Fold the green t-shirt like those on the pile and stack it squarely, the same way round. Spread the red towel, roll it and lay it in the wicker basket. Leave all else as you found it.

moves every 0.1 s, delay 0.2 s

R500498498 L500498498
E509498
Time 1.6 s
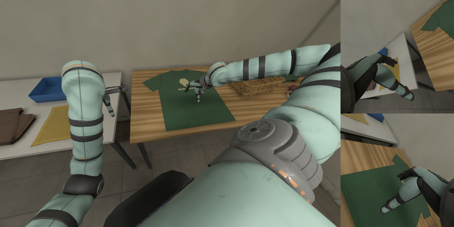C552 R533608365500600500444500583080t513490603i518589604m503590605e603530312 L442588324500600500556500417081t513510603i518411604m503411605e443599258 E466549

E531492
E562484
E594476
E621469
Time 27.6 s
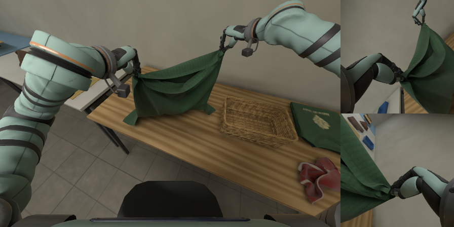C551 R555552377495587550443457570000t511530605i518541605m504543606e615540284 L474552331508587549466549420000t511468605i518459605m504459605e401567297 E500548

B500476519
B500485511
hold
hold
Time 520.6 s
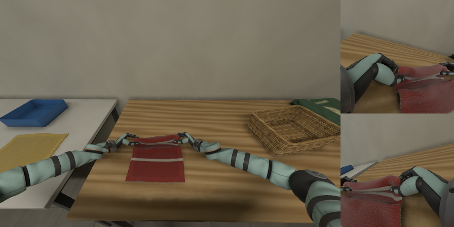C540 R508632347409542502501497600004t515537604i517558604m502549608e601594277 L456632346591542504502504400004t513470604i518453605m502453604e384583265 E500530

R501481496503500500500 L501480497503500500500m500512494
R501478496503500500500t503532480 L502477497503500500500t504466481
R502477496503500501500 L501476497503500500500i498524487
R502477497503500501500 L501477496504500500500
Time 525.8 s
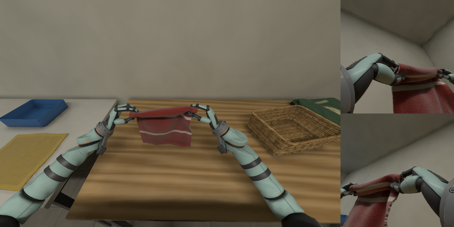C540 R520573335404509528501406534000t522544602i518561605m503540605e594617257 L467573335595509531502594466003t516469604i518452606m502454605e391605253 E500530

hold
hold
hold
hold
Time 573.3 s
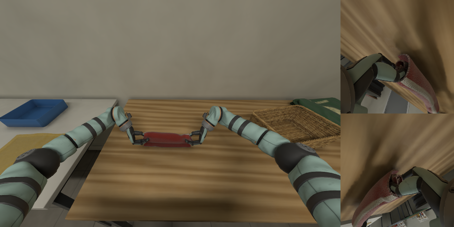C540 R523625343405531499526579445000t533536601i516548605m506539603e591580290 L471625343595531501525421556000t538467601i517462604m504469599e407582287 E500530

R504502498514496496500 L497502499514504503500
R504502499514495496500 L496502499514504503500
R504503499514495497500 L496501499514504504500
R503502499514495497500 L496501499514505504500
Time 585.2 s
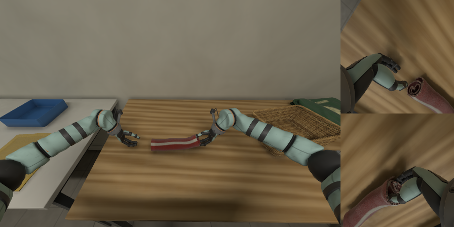C540 R536626343410544499544590497035t513516605i518564606m504564606e606576282 L456627343590544501544410504035t513485604i517437605m503437605e392580277 E500530

hold
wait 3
R502499499
R503499499
R505499498
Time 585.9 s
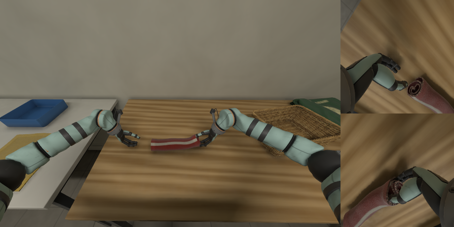C540 R536626343410544499544590497043t512515605i518570606m503571605e606576282 L456627343590544501544410504035t513485604i517437605m503437605e392580277 E500530

R507499498
R507499499
R507499499
R507499499500501499500
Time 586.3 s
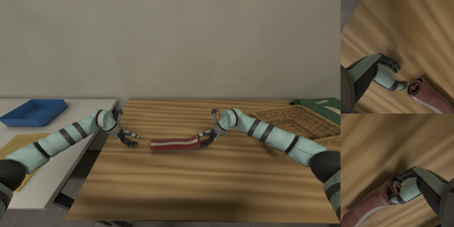C540 R538626343410544499544590497043t512515605i518570606m503571605e607576281 L456627343590544501544410504035t513485604i517437605m503437605e392580277 E500530

R507499499
R507498499
R507498499
R507497499
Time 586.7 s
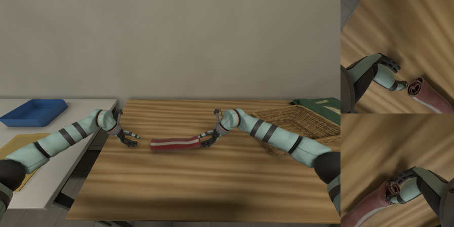C540 R541626343410544500544590497043t512515605i518570606m503571605e609575280 L456627343590544501544410504035t513485604i517437605m503437605e392580277 E500530

R506497499
hold
hold
hold
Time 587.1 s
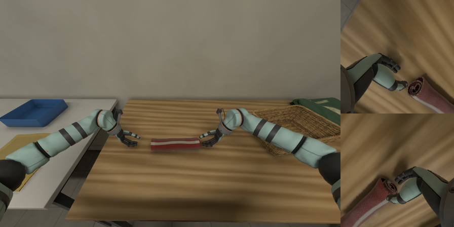C540 R544626343410544500544590497043t512515605i518570606m503571605e610575279 L456626343590544501544410504035t513485604i517437605m503437605e392580277 E500530

R501496499t500497500i500497500m500496500 L500497499
R503494499501499499500t500491500i500503500m500502500 L499494499
R504489499502499498500t500486500i500509500m500508500 L498490498500500501500
R505485499503498497500t500483500i500515500m500514500 L496486497500500502500
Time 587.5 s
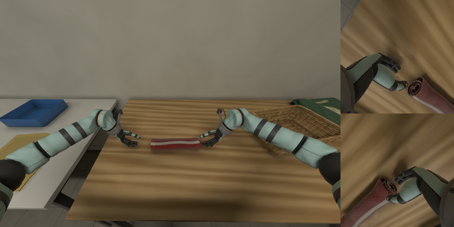C540 R545625343410544500544590497043t512514605i518570606m503570605e610574279 L456626343590544501544410504035t513485604i517437605m503437605e392580277 E500530

R503481498504497496500t500482498i500515499m500517500 L494482496500501502500
R501479499505497496500i500510498 L493480496500501502500
R498482499507495495500 L493483495501501502500
R495485499510492494500 L494486495503502502500
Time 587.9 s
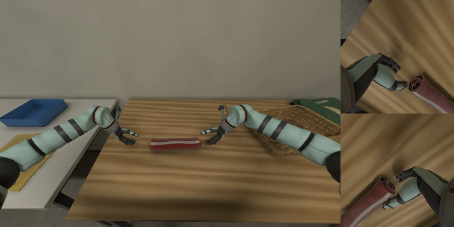C540 R546620343413548499548587502076t512495605i518585606m503583606e612570279 L455621342589546501546411504035t513485604i517437605m503437605e390576276 E500530

R492485499512490493500 L493487494504503503500
R489484499513490493500 L493488492504503503500
R486484499513491493500 L492487491504502503500
R484485498512491493500 L491487490504502503500
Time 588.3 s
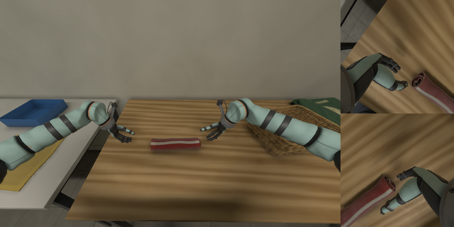C540 R545613343418556497555581520080t512489603i518587605m503590605e613565279 L451615340587550500550413499035t513485604i517437605m503437605e387572275 E500530

R482486499512490493500 L492487489504503502500
R481488499512490493500 L492488489504503502500
R482491498512490493500 L493489490504502503500
R484494499511490494500 L494490491503502503500
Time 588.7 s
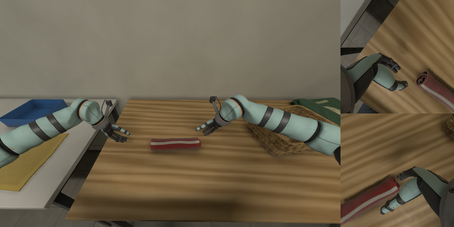C540 R538608343425566497559569543080t512489603i518587605m503590605e611561282 L448610336585553500553416492035t513485604i517437605m503437605e383568271 E500530

R486497499509488494500 L495491492503502502500
R487499499508486495500 L496493493502502501500
R487499499507485496500 L496494494502502501500
R486499500507485495500 L496494494502502501500
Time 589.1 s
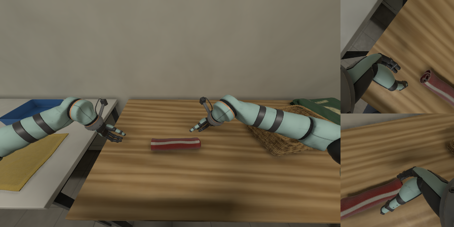C540 R531606343432574497556554563080t512489603i518587605m503590605e608559285 L445606333582557501556419486035t513485604i517437605m503437605e379564267 E500530

R485500500507486495500 L497493493502502501500
R484501499507486496500 L496493492502501501500
R484501498507485496500 L497494492502501501500
R485502498507485495500 L497494493502502501500
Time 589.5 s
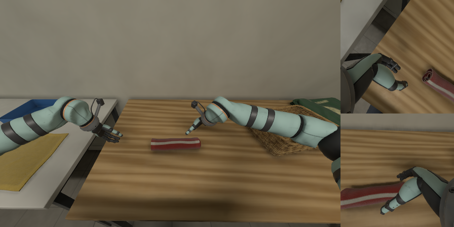C540 R525606343440579490543543580080t512489603i518587605m503590605e604559288 L443604330582558501557420481035t513485604i517437605m503437605e377562264 E500530

R485502499507486495500 L497495494501502501500
R486501499507485495500 L497495494501501502500
R487502499507485495500 L498495494502501502500
R488502499507486496500 L498495494502502501500
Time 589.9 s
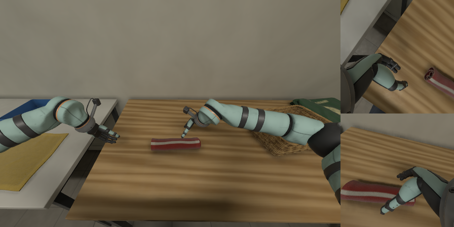C540 R518608343448585486526531591080t512489603i518587605m503590605e600559291 L441602328581559500558421478035t513485604i517437605m503437605e376560261 E500530

R491502499507486496500 L498496494502502501500
R492503499507486496500 L499496494502501501500
R493507498507489497500 L498496494502501501500
R494511498506494498500 L498495493502502502500
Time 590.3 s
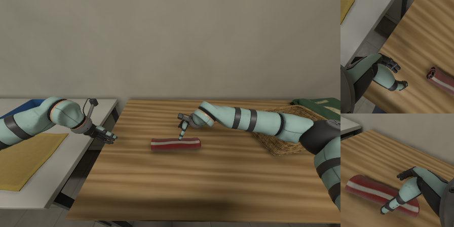C540 R513610343458590485506520598080t512489603i518587605m503590605e596559292 L440601325579561500559423475035t513485604i517437605m503437605e374558259 E500530

R495515498505497499500 L498495493502502502500
R496518498505499500500 L498496494502502502500
R497520498504500500500 L499497495502502502500
R498519499504500501500 L500497496502501501500
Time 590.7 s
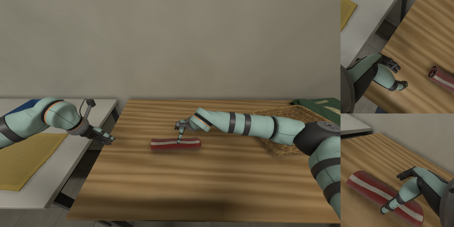C540 R510615343463592489495510599080t512489603i518587605m503590605e595562293 L439600323578563500560426471035t513485604i517437605m503437605e373556256 E500530

R499520499 L500497496
R499519499502501500500 L500497497501501500500
R499517499 L500498498
R500515498501500500500 L500499498501501500500
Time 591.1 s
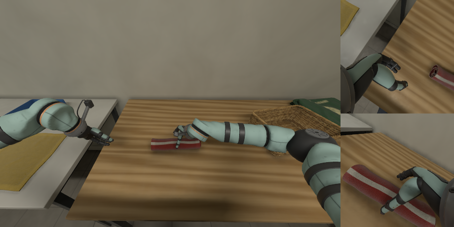C540 R508624343463593493495505600080t512489603i518587605m503590605e594568293 L438599321577564501561427468035t513485604i517437605m503437605e372555254 E500530

R500510499
R500505499
R501501499
hold
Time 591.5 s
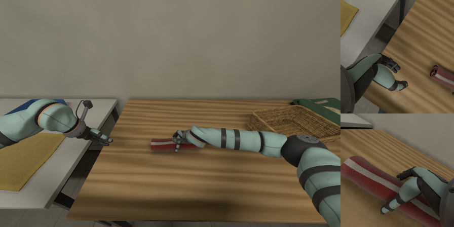C540 R508632343463593495495504600080t512489603i518587605m503590605e592573292 L438599321577564500560428466035t513485604i517437605m503437605e372554254 E500530

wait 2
Rt500505501i500496500m500495500
Ri500496500
Rt500506501i500498500m500495500
Rt500507501i500501499m500495500
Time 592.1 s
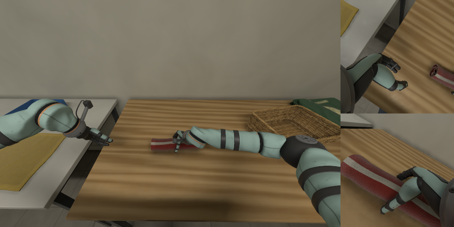C540 R508632343463593495496504600080t512490603i518585606m503589605e592573292 L438599321577564500560428466035t513485604i517437605m503437605e372554254 E500530

Rt500506500i500503498m500495500
Rt500505500m500495500
Rt500504500i500508498m500495500
Rt500505500m500495500
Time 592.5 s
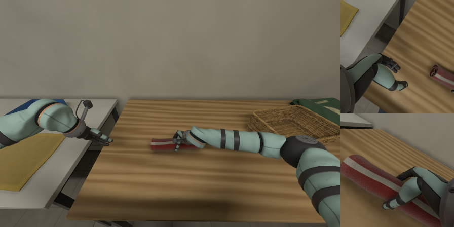C540 R508632343463593495496504600069t513499605i517579607m503582605e592573292 L438599321577564500560428466035t513485604i517437605m503437605e372554254 E500530

Rm500495500
Rt500504500m500495500
Rt500504500m500495500
Rt500504500m500495500
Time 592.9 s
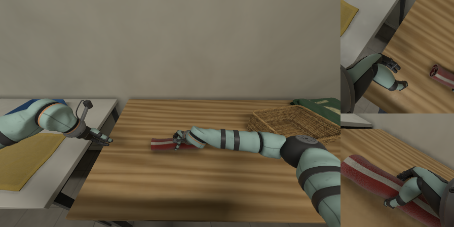C540 R508632343463593495496504600064t513504605i517586605m504576605e592573292 L438599321577564500560428466035t513485604i517437605m503437605e372554254 E500530

Rt500504500m500495500
Rt500504500m500495500
Rt500504500m500495500
Rt500504500m500495500
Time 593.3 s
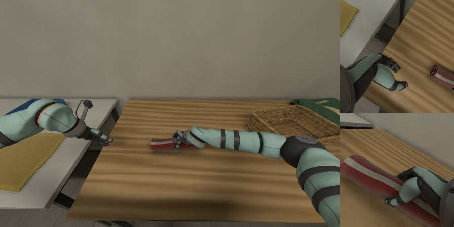C540 R508632343463593495496504600058t513508605i518587605m504570605e592573292 L438599321577564500560428466035t513485604i517437605m503437605e372554254 E500530

Rm500495500
Rt500503500m500495500
Rt500503500m500495500
Rt500503500m500494500
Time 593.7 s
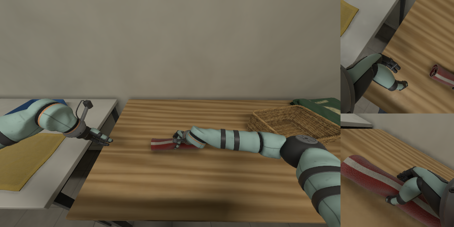C540 R508632343463593495496504600051t513512605i518587605m504564606e592573292 L438599321577564500560428466035t513485604i517437605m503437605e372554254 E500530

Rt500503500m500494500
Rt500503500m500494500
Rt500503500m500493499
Rt500503500m500493499
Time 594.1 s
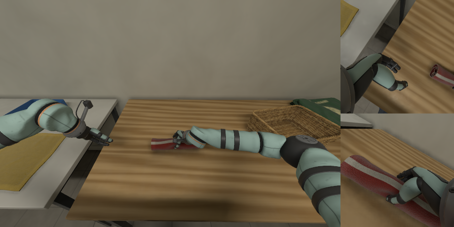C540 R508632343463593495496504600047t513513605i518587605m504559606e592573292 L438599321577564500560428466035t513485604i517437605m503437605e372554254 E500530

Rt500503500m500493499
Rt500504500m500494500
Rm500494500
Rt500504500m500493499
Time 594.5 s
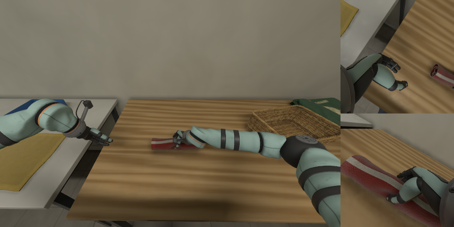C540 R508632343463593495496504600043t513514605i518587605m504553606e592573292 L438599321577564500560428466035t513485604i517437605m503437605e372554254 E500530

Rt500504500m500492499
Rt500505500m500492499
Rm500497499
Rt500503499i500499500m500496498
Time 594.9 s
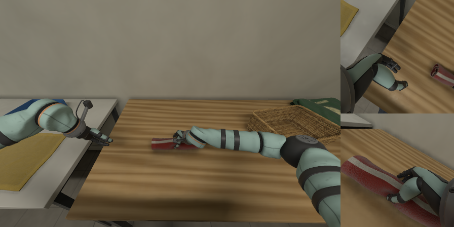C540 R508632343463593495496504600040t513515605i518587605m503549607e592573292 L438599321577564500560428466035t513485604i517437605m503437605e372554254 E500530

Rt500508498i500496501m500494497
Rt500509498i500495501
hold
hold
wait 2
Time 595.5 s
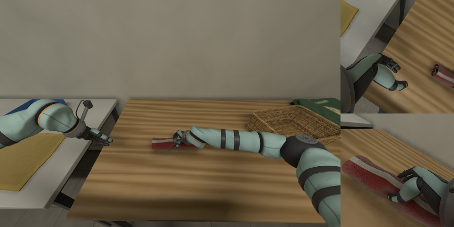C540 R508632343463593495495504600033t513518604i517582606m503548607e592573292 L438599321577564500560428466035t513485604i517437605m503437605e372554254 E500530

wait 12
R501498499
R501495499
R501491499
R501488499
R501487499m501494498
R501486499
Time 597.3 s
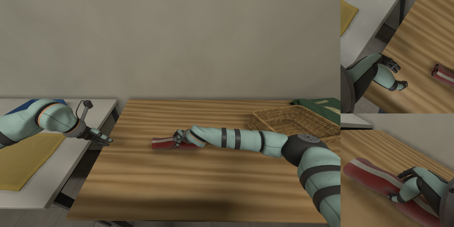C540 R508630343463593495496504600033t513519604i517582606m503547606e593572292 L438599321577564500560428466035t513485604i517437605m503437605e372554254 E500530

R501486500
R502486500
R502486499t500507499e502497500
R501486499m500494497
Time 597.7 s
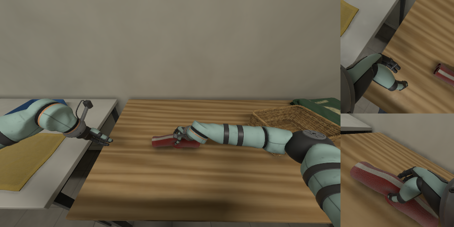C540 R508624343463593495496504600033t513519604i517582606m503547607e593569293 L438599321577564500560428466035t513485604i517437605m503437605e372554254 E500530

R501486499
R501487499i500499500
R501490499
R501493500
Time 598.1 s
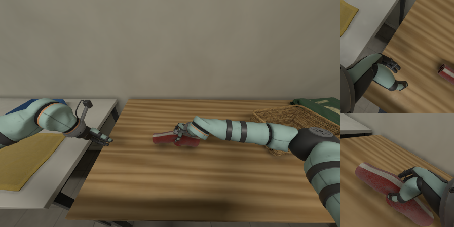C540 R508619343463593495496504600032t513519604i517582606m503547607e594566293 L438599321577564500560428466035t513485604i517437605m503437605e372554254 E500530

hold
R501498499
hold
hold
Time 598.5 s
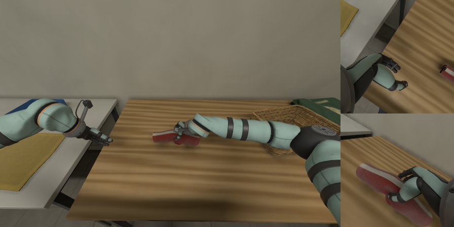C540 R509617343463593495495504600031t513519604i517581606m503547607e594564293 L438599321577564500560428466035t513485604i517437605m503437605e372554254 E500530

hold
hold
R501499499
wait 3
R501496498
R501494499
R501489499501500500500
R502485499
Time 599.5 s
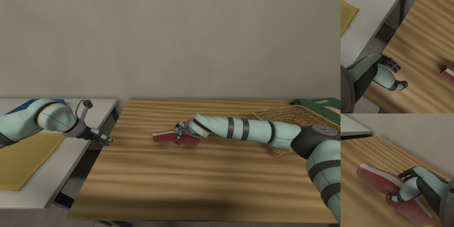C540 R509616343463593495495504600031t513519604i517581606m503547607e595564293 L438599321577564500560428466035t513485604i517437605m503437605e372554254 E500530

R503481500
R504479500501499499500
R505479500
R505478500
